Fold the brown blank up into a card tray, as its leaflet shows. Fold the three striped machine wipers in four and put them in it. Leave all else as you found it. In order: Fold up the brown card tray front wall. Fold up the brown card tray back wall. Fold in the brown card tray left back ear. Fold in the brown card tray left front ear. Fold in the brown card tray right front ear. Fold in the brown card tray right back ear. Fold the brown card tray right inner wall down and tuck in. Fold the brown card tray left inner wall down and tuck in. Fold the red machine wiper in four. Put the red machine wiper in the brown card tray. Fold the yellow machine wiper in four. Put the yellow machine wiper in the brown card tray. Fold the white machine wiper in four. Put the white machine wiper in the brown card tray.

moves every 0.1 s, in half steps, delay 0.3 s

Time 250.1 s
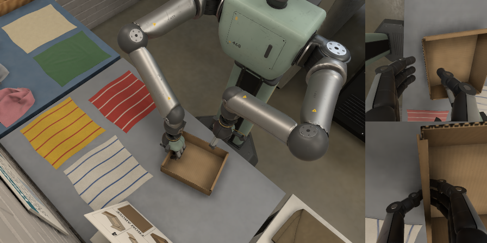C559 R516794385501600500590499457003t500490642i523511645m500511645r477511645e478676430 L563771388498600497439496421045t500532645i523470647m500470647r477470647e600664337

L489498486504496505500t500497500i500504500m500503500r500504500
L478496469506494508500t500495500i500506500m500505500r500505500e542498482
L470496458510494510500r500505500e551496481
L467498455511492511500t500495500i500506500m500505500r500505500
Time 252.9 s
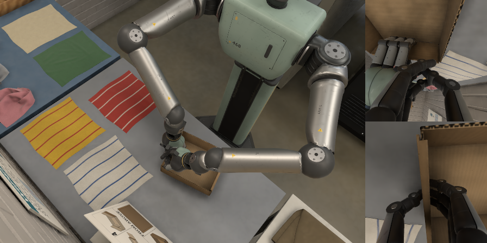C559 R516794385501600499590499457003t500490642i523511644m500511645r477510645e478676430 L512774368455581538449512415000t500500641i523510639m500490648r477510640e613683332

L498510497t500488493i500497502
L499510498t500487492i500498501m500519492
L500508500
L500508500t500487492m500518492
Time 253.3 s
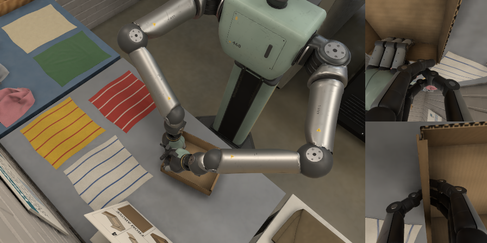C559 R516794385501600499590499457003t500490642i523511644m500511645r477510645e478676430 L511775367455581538449512415000t500500641i523508641m500490648r477508641e612684333

L500508500
L500510500m500519492
L498510501t500486491
L500510503
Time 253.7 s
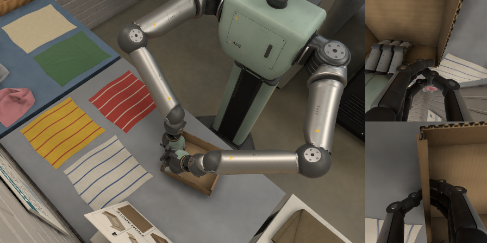C559 R516794385501600499590499457003t500490642i523511644m500511645r477510645e478676430 L511777367455581538449512415000t500500642i523507641m500490648r477507641e612685333

L501516502i500501500
L501520502499500498500r500501500
L501524502t500485491
L501522502t500486491
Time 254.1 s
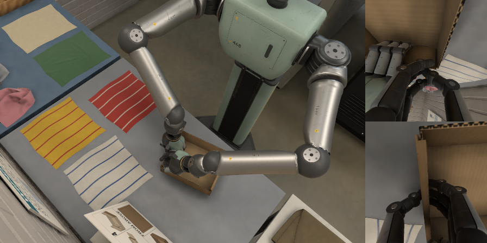C559 R516794385501600499590499457004t500490642i523511644m500511645r477510645e478676430 L511778367455580538449512415000t500500642i523507641m500490648r477507641e612686333

Lt500487492i500499500m500518493r500499500
Lt500491494i500497501m500517493r500497501
hold
Lt500488492i500499500m500519492r500500501
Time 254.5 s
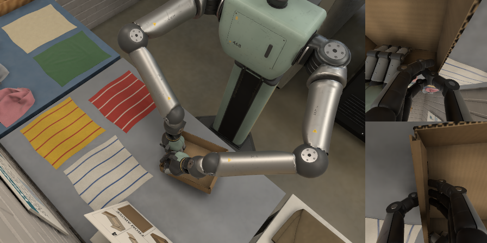C559 R516794385501600500590499457004t500489643i523511644m500510644r477510644e478676430 L511782366455581538449512415000t500499641i523508641m500489648r477508641e611687334

Lt500484489i500503498m500521491r500503498
Lt500483489i500504498r500504498
hold
Lt500485490
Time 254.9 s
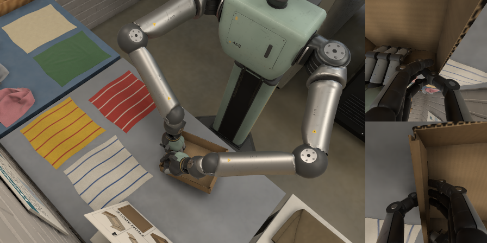C559 R516794385501600499590499457004t500489643i523511644m500510644r477510644e478676430 L511782366455581538449512415000t500500641i523505642m500489648r477506642e611688334

Lt500489493i500498501m500519492r500498501
Lt500490494m500518493
Ri500488496m500487494 Lm500519492
Lt500488493
Lt500489493
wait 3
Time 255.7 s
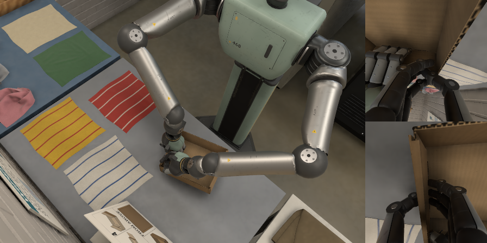C559 R516794385501600500590499457004t500489643i523511645m500510644r477510644e478676430 L511782366455581538449511415000t500499641i523507641m500489648r477507641e611688334

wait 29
Rt500521489i500488495
hold
Lt500488492
hold
hold
hold
Lt500488492i500501500
hold
hold
Lt500489493i500499500
hold
hold
Lt500488492i500501500
Lt500487492m500520492r500501500
Li500501500
Lt500490494i500499501m500518493r500499501
Lt500492495i500497501m500517493r500498501
Lt500493496m500516494r500497502
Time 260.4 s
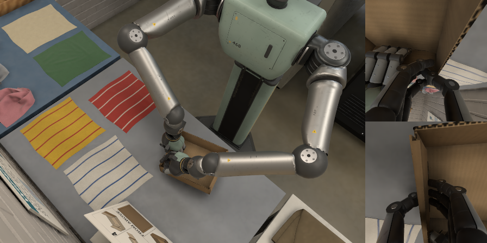C559 R516794385501600500590499457004t500489643i523511644m500510644r477510644e478676430 L511782366455581538449511415000t500499641i523507641m500489648r477507641e611688334

Li500498501r500498501
Lt500489493i500501500m500518493r500501500
L498500504t500489493r500501499
Lt500490494i500500499m500517493r500500499
Lt500491495i500499500m500516493r500499500
Lt500489494i500500499m500517493r500499500
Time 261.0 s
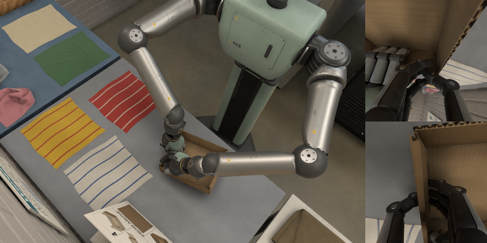C559 R516794385501600500590499457004t500489643i523511644m500510644r477510644e478676430 L511782366455581538449511415000t500500642i523505643m500489649r477505643e611688334

Lt500486491i500502499m500520491r500502499
Lm500519492
hold
Lt500488492
hold
Li500499501
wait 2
Lt500489493m500518492r500499500
hold
Lr500499501
Lt500488492i500501500m500519492r500500501
L498498504r500501500
L500486503t500493495i500496501m500515493r500497501
R504508502 L501472502t500507500i500486503m500504496r500486503
R504506502 L506458498t500519504i500481504m500495498r500477505
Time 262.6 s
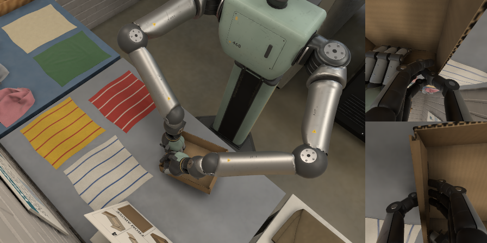C559 R516794385501600500590499457004t500489643i523511644m500510644r477510644e478676430 L511782366455581538449511415000t500499641i523507642m500489649r477506642e611688334

R501504502 L512454496t500519504i500480504m500493499e515472490
R500502503 L517452492i500485502m500491499r500486502e518464491
R500500503500500500500 L523454490i500491501m500495500
R500500503 L529456488t500504501
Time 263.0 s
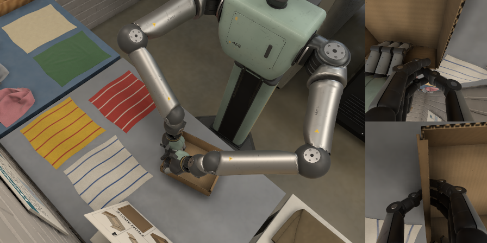C559 R516794384501600499590499457003t500490642i523511645m500511645r477510645e478676430 L512777366455581538449511415000t500504641i523497644m500489647r477496644e612685333

R500498503 L535462486
L535468486
L530476487t500501500
R501496502 L521486494
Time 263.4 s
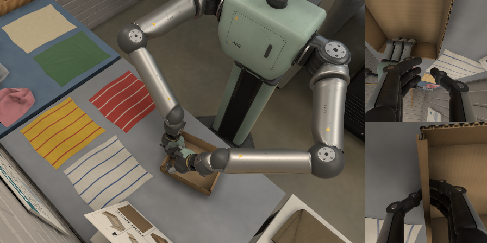C559 R515794384501600500590499457004t500490642i523511645m500511645r477511645e478676430 L516767364455581538449511415019t500518645i523482646m500482646r477483646e619678330

hold
R500498503
hold
hold
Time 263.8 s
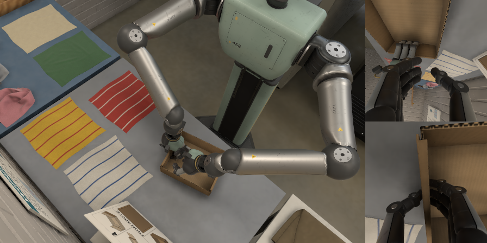C559 R515794385501600500590499457004t500490642i523511645m500511645r477511645e478676430 L522762361455581538449511415020t500519645i523482646m500482646r477482646e626675329

hold
hold
R500500503
L501498504
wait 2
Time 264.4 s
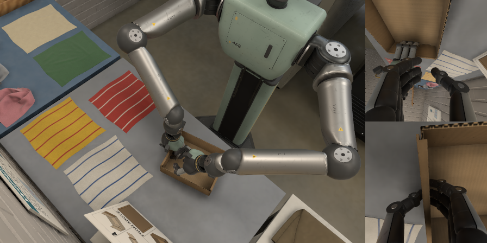C559 R515793385501600500590499457004t500490642i523511645m500511645r477511645e478676430 L523762361455581538449512415020t500520645i523482646m500482646r477482646e626675329

hold
Rt500512495i500492497m500492497r500493497
Rt500502499i500499499m500498499r500499499
Rt500499500i500501500m500501500r500501500
L501498502
Rt500499500i500501500
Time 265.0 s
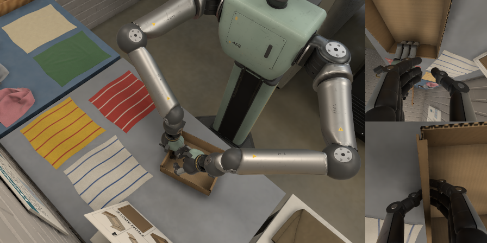C559 R515794385501600500590499457004t500489643i523512645m500511645r477511645e477676430 L523762361455581538449512415020t500520645i523482646m500482646r477482646e626675329

Rm500501500r500501500
R500498503t500496500i500504500m500504500r500504500
Rt500489501i500508501m500510501r500509501
Rt500483502i500512501m500512501r500512501
R501498502i500512501m500512501r500512501
hold
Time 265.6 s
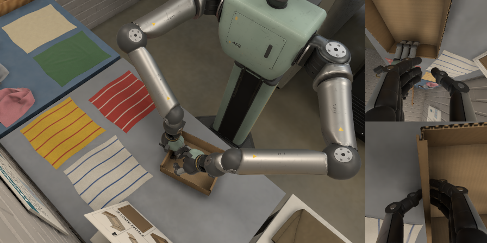C559 R515794385501600500590499457010t500487643i523514645m500514645r477514645e477676430 L523762361455581538449512415020t500520645i523482646m500482646r477482646e626675329

Rr500505500
Rm500502500
Ri500501500
Rt500499500m500501500
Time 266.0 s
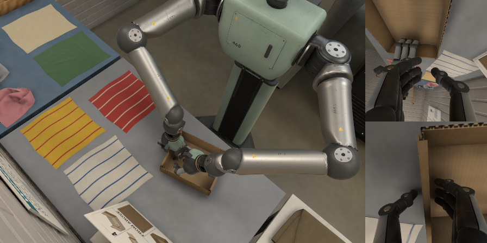C559 R515793385501600500590499457037t500472645i523527646m500527646r477526646e477676430 L523762361455581538449512415020t500520645i523482646m500482646r477482646e626675329

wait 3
R501480502t500497500i500503500m500503500r500503500 L510494500498498497500t500503500i500497500m500497500r500497500
R501460502t500493500i500507500m500506500r500507500 L519490498493498495500t500506500i500494500m500494500r500494500
R501446502t500491500i500509500m500509500r500509500 L524486499492498493500t500510500i500491500m500491500r500490500
R501442504501500502500 L527486502491498492500t500512500i500489500m500489500r500489500
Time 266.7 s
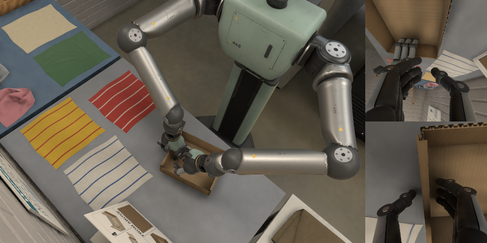C559 R515793385501600500590499457042t500470645i523529646m500529646r477529646e477676430 L523762361455581538449512415021t500520645i523482646m500482646r477482646e626675329

R500436503 L527484502490498490500t500512500i500488500m500488500r500488500
R500430503 L527484502489498489500t500512500i500488500m500488500r500488500
R500430503500498500500 L528484506489498489500m500492500
R499436506500494500500 L527484509489498489500r500495500
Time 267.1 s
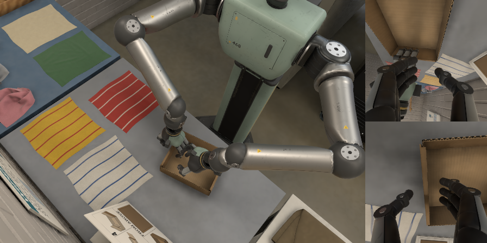C559 R515782385501600500590499457057t500462645i523537646m500537646r477537646e476669432 L528759360459586532451509413040t500529645i523472646m500472647r477472647e628671329

R494446512500484500500 L526484510487498487500
R488458524502472499500e494464522 L525486513487498487500
R480464539500466500500 L524488517486498485500
R475468550500466500500 L520490520486498485500
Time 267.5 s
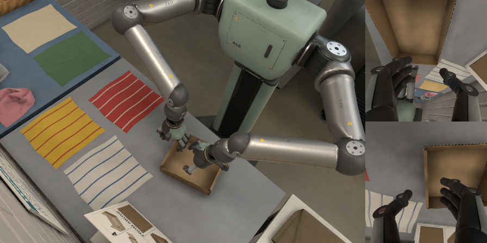C559 R515767385501600499592499460059t500461645i523538646m500538646r477537646e474660435 L534756361466591524453506412058t500538645i523463646m500463647r477462647e628666329

R475474552500464500500 L516490523485500487500
R477482551501464502500 L517496528487504487500
R479486547501464502500 L515498532490508487500
R482488545500464500500 L513498536492512486500
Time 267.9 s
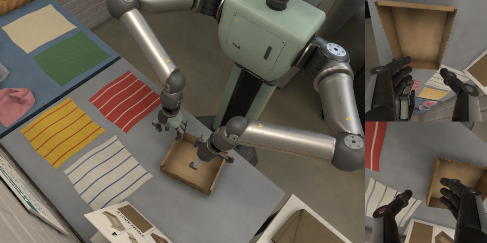C559 R511760393501600500599499484059t500461645i523538646m500538646r477538646e471653443 L539754364475596514455502411059t500539645i523462646m500462647r477462647e624662330

R484488541500464500500 L508498539492514486500e444482519
R485488539501464502500 L504498545491514489500e442482523
R486490541501466502500 L501498547491514489500e440482527
R488492543500466500500e491488537 L499498547493514488500
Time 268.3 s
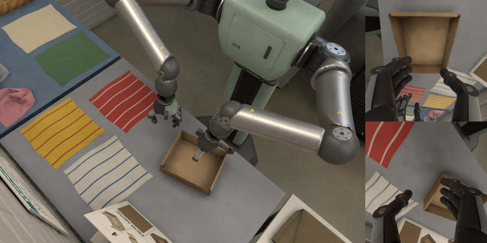C559 R506758402501600500600499508059t500461645i523538646m500538646r477538646e466650453 L542754370484598509450500414059t500539645i523462646m500462647r477462647e615658332

R488490540500466500500 L496498544493514488500
R490492536500468500500 L494498541493514491500
R491494535500468500500 L492500539495510494500
R491494535501470502500 L488498537496504495500
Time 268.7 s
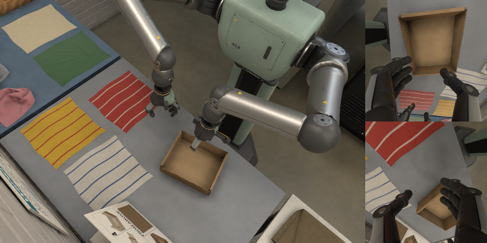C559 R503755412501600500593499537059t500461645i523538646m500538646r477538646e464647462 L542754380495600504440500420059t500539645i523462646m500462647r477462647e602654338

R493494533500472503500 L486498534
R496496531498474501500e492510532 L485500532
R497496528500476500500e489522531 L483500531
R497496525500478500500e492516529 L482498529
